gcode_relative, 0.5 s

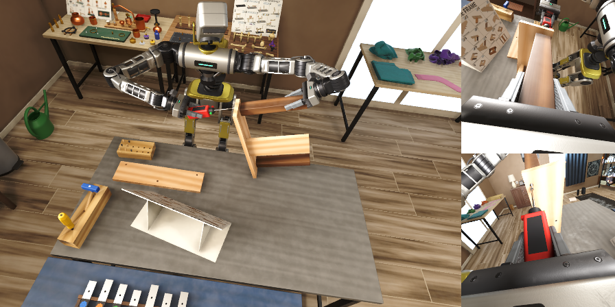R 396 33 1094, 1 98 -18, 100 -1 0, 42. L 414 405 1236, -2 -76 -65, -100 1 2, 52. Base. Camera 1281 223 1921, -63 -2 -78, -13 99 8

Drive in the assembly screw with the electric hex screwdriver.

T1 G91 G1 X-0.6 Y1.6 Z0.9 A0.0 B0.0 C0.0 S31.8
T2 G91 G1 X0.0 Y0.0 Z0.0 A0.0 B0.0 C0.0 S41.3
